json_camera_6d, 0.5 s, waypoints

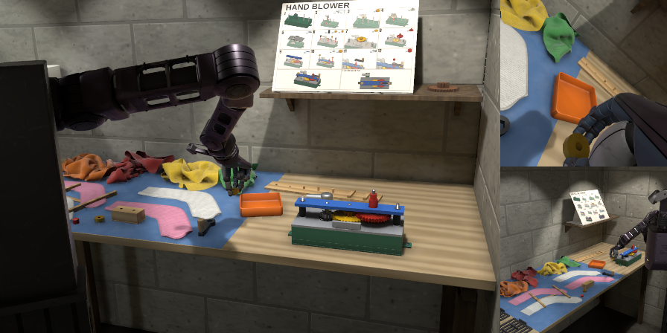R -43 63 1368, 3 95 29, 46 -28 84, 21, tips 14 22 104, 20 56 105, 6 55 105, -9 36 47, -18 35 43. Base. Camera 579, -4 -96 -29
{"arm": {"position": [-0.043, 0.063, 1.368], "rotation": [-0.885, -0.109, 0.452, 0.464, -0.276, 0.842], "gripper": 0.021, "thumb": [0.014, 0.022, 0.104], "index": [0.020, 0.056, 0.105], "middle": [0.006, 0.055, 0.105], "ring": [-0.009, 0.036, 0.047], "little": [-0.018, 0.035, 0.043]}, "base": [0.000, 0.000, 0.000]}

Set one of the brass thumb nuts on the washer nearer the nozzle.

{"arm": {"position": [0.078, 0.055, 1.334], "rotation": [-0.775, -0.161, 0.611, 0.631, -0.250, 0.735], "gripper": 0.006, "thumb": [0.017, 0.048, 0.094], "index": [0.018, 0.042, 0.100], "middle": [0.005, 0.044, 0.100], "ring": [-0.009, 0.036, 0.047], "little": [-0.018, 0.035, 0.043]}, "base": [0.000, 0.000, 0.000]}
